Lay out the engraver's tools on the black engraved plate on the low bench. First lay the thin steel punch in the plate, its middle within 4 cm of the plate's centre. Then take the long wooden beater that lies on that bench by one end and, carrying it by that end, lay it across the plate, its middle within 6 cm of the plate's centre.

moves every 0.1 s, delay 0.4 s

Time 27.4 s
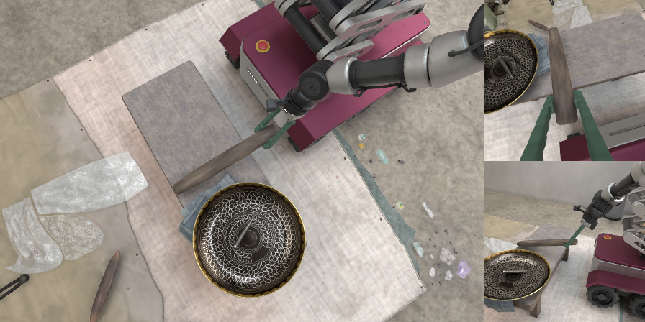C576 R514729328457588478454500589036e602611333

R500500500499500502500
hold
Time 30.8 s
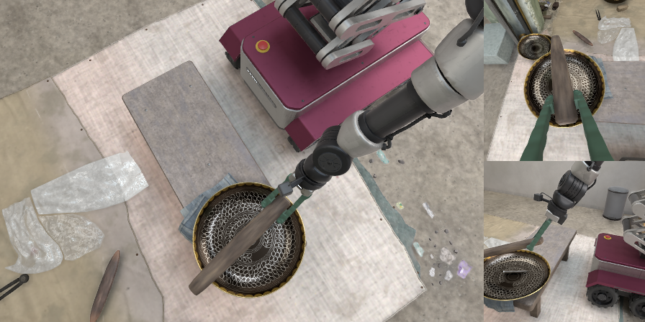C576 R520715273464587466431500572036e584587325

R508537510503500496500e486522503
R506532507502500497500e489520504
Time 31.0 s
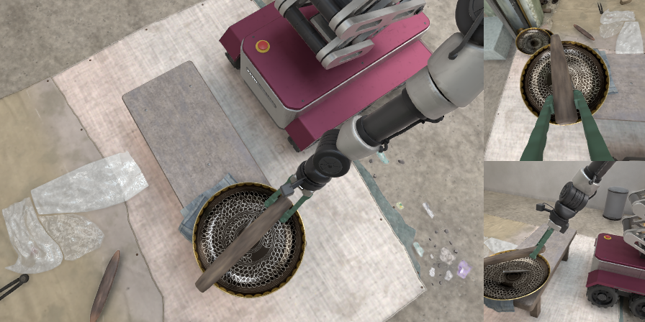C576 R521721275464587466431500572037e585592326

R504523505e495515504
R502514503e500510503
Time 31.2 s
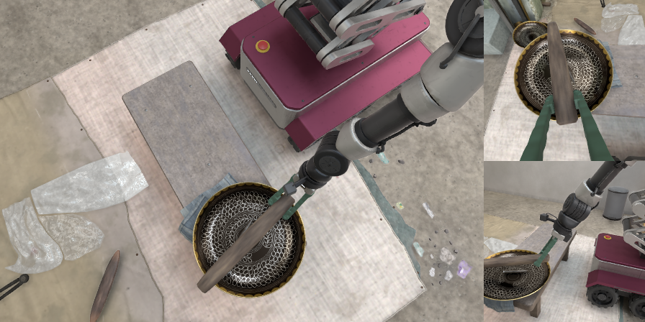C576 R525730277466588467430500572036e586599327

R501506501e501504501
Re502500500
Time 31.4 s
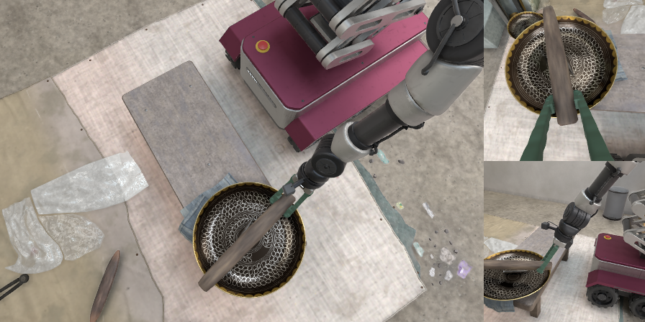C576 R526738279468589469430500572036e582604328

R500500500501500499500e504498500
Re504498500
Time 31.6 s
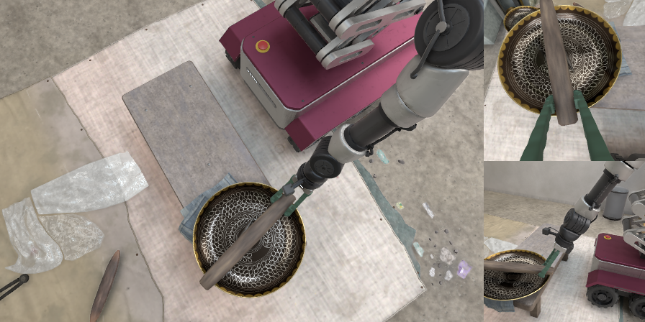C576 R527743280468590469430500572036e580609329

R499500500e504499500
Re504499500
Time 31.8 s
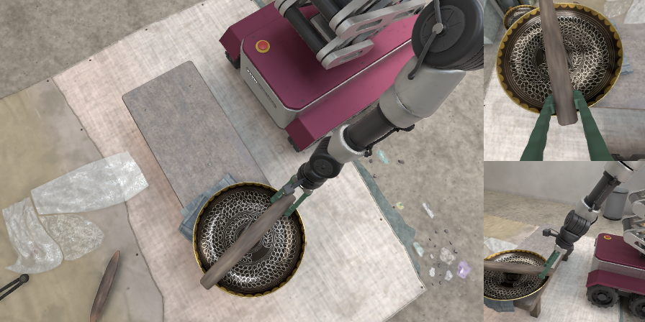C576 R527743280469590469430500572036e580609329

hold
hold
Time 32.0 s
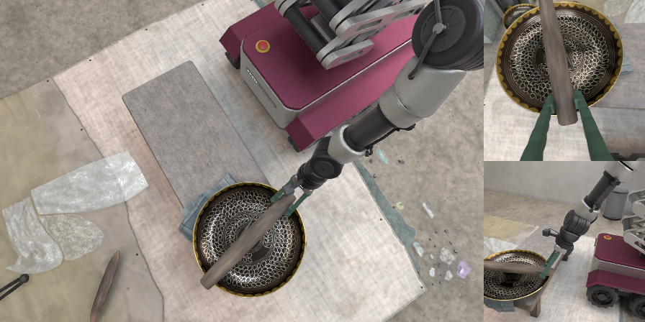C576 R527743280469590470431500572036e580609329

R499500500501500499520
hold
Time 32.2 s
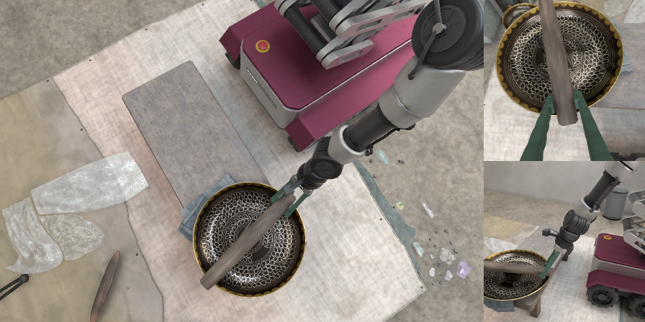C576 R527743280469590470430500572036e580609329

hold
hold
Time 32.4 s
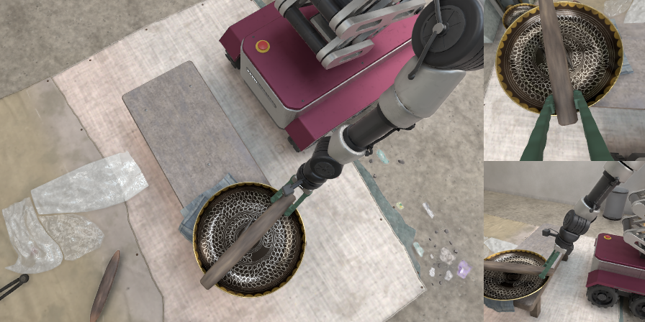C576 R527743280469590470430500572036e580609329

R500500500e511502501
R500493500e514496499
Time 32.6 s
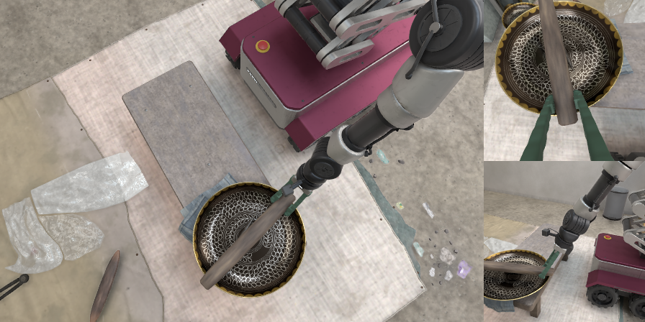C576 R527743280470591471430500572041e578609329

R500483500500500500503e515485497
R502472502e519474495
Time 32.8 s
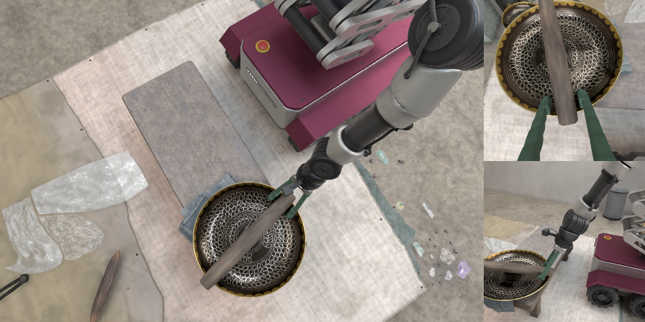C576 R527743280470591471430500572056e578608329

R505464505500501500509e525467495
R511461511e532465497
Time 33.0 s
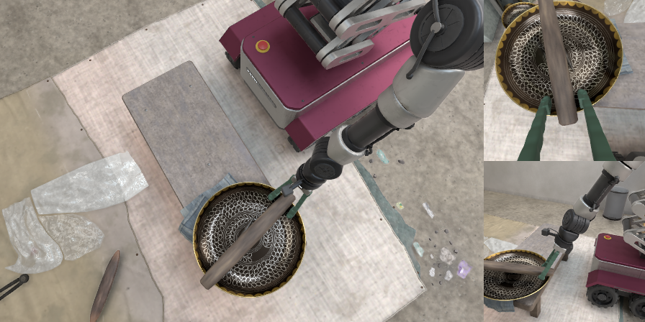C576 R527742280470591471430500572056e580608329

R515464515500500500504e537469501
R513473513e531476503
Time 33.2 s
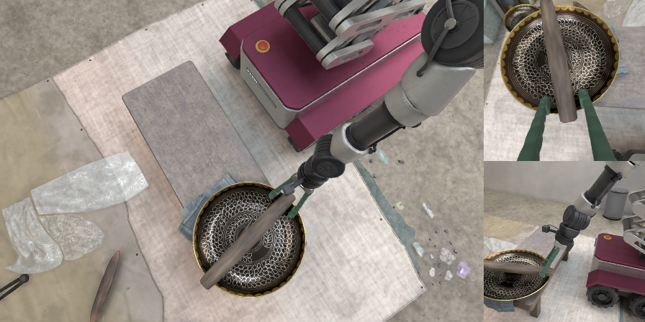C576 R527738280470591471430500572059e581606328

R509483509e518484502
R503492505
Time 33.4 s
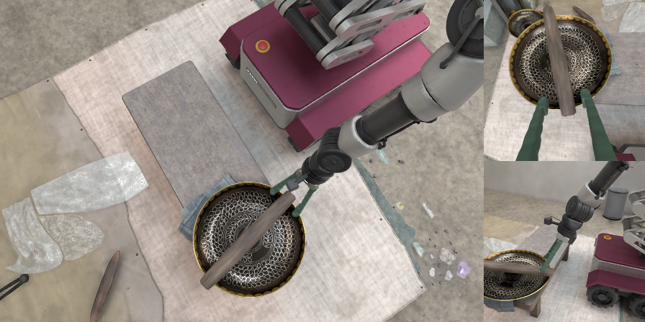C576 R529729282470591470431501572068e586599327

R501498502
hold
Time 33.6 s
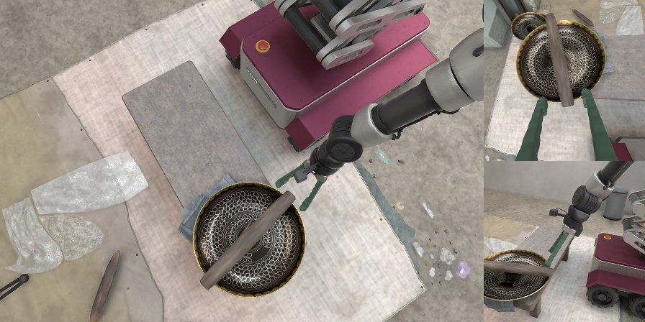C576 R533722285470590470430501572072e594592327

hold
hold
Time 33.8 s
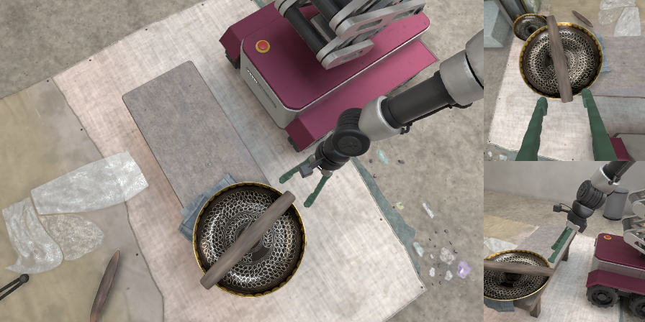C576 R534719287470590470431501572072e598589327

hold
hold
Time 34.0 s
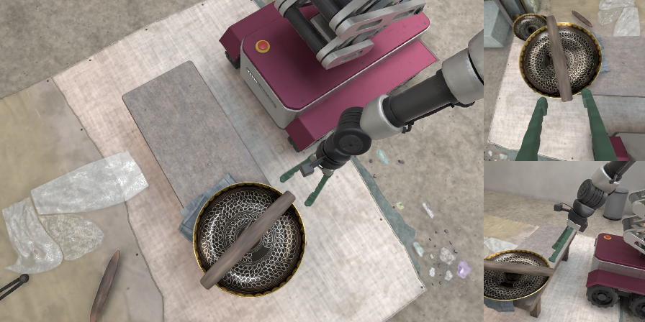C576 R534718287470591470431500572072e599588327

hold
hold
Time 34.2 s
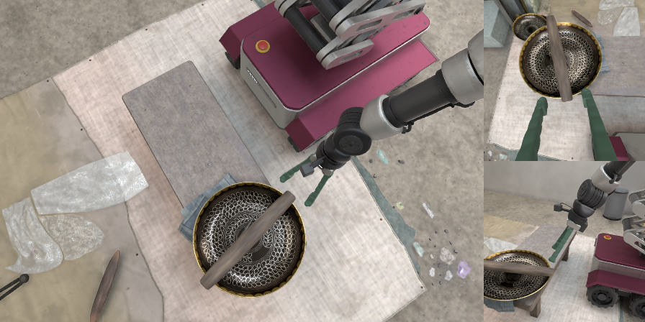C576 R534718287470591470431500572072e598588327

hold
hold
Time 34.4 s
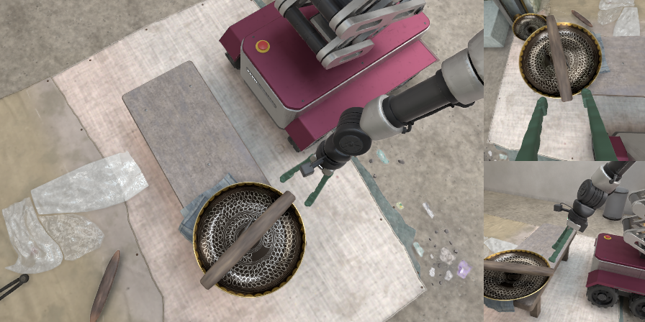C576 R534718287470591470431500572072e598588327

hold
hold
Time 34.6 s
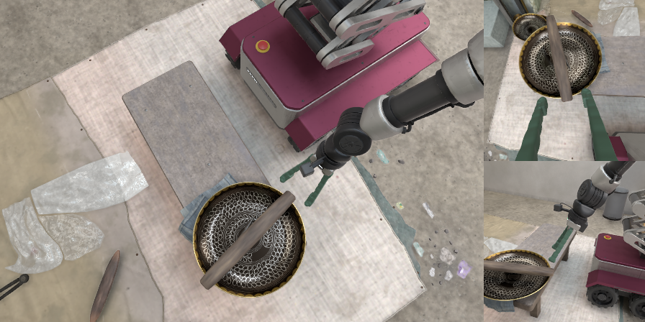C576 R534718287470591470431500572072e598588327

hold
hold
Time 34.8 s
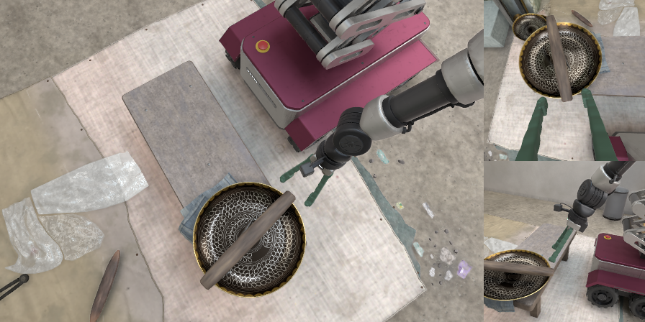C576 R534718287470591470431500572072e598588327

hold
hold
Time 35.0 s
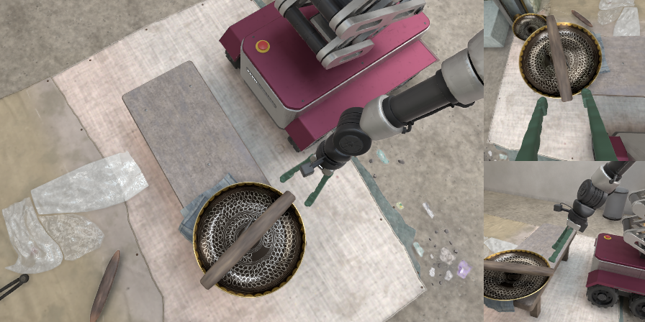C576 R534718287470591470431500572072e598588327

hold
hold
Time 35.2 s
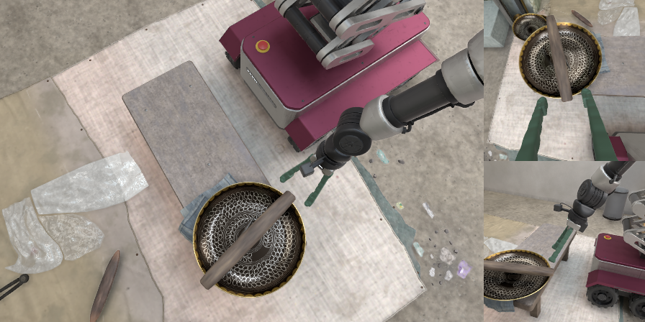C576 R534718287470591470431500572072e598588327

done
